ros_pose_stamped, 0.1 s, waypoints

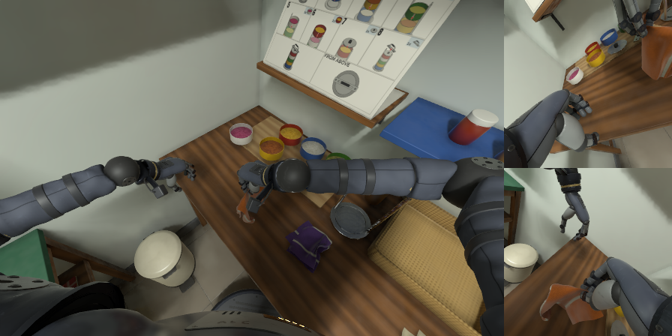R 442 69 174, 7 10 -99, 59 80 12, 0, tips 15 38 124, 21 51 126, 4 51 126, -12 47 122, -27 49 109. L 464 290 133, 8 -4 -100, -88 47 -9, 40, tips 15 -20 125, 21 -75 125, 4 -75 125, -13 -75 122, -28 -77 109. Base. Head 8 52. Camera 125 11 696, 61 9 -79, 14 -99 0
right_pose: {position: {x: 0.4422, y: 0.0686, z: 0.1742}, orientation: {x: 0.309, y: 0.949, z: 0.056, w: 0.019}}
right_gripper: {position: 0.0000}
right_thumb: {thumb_x: 0.0147, thumb_y: 0.0380, thumb_z: 0.1245}
right_index: {index_x: 0.0209, index_y: 0.0514, index_z: 0.1258}
right_middle: {middle_x: 0.0037, middle_y: 0.0512, middle_z: 0.1258}
right_ring: {ring_x: -0.0123, ring_y: 0.0467, ring_z: 0.1215}
right_little: {little_x: -0.0273, little_y: 0.0491, little_z: 0.1093}
left_pose: {position: {x: 0.4639, y: 0.2901, z: 0.1327}, orientation: {x: -0.516, y: 0.856, z: -0.035, w: 0.024}}
left_gripper: {position: 0.0400}
left_thumb: {thumb_x: 0.0145, thumb_y: -0.0196, thumb_z: 0.1246}
left_index: {index_x: 0.0214, index_y: -0.0746, index_z: 0.1252}
left_middle: {middle_x: 0.0042, middle_y: -0.0748, middle_z: 0.1249}
left_ring: {ring_x: -0.0128, ring_y: -0.0750, ring_z: 0.1218}
left_little: {little_x: -0.0280, little_y: -0.0770, little_z: 0.1089}
base: {forward: 0.0000, left: 0.0000, turn_left: 0.000}
head: {pan: 0.140, tilt: 0.908}

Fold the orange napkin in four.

right_pose: {position: {x: 0.4214, y: 0.0377, z: 0.1743}, orientation: {x: 0.309, y: 0.950, z: -0.049, w: -0.015}}
right_thumb: {thumb_x: 0.0169, thumb_y: 0.0540, thumb_z: 0.1188}
right_index: {index_x: 0.0204, index_y: 0.0412, index_z: 0.1225}
right_middle: {middle_x: 0.0044, middle_y: 0.0463, middle_z: 0.1227}
right_little: {little_x: -0.0280, little_y: 0.0484, little_z: 0.1092}
left_pose: {position: {x: 0.4637, y: 0.2906, z: 0.1322}, orientation: {x: -0.516, y: 0.855, z: -0.037, w: 0.024}}
left_gripper: {position: 0.0394}
left_thumb: {thumb_x: 0.0147, thumb_y: -0.0199, thumb_z: 0.1246}
left_index: {index_x: 0.0213, index_y: -0.0746, index_z: 0.1252}
left_middle: {middle_x: 0.0043, middle_y: -0.0749, middle_z: 0.1249}
left_ring: {ring_x: -0.0127, ring_y: -0.0751, ring_z: 0.1218}
left_little: {little_x: -0.0279, little_y: -0.0772, little_z: 0.1089}
base: {forward: 0.0002, left: 0.0000, turn_left: 0.001}
head: {pan: 0.142, tilt: 0.908}
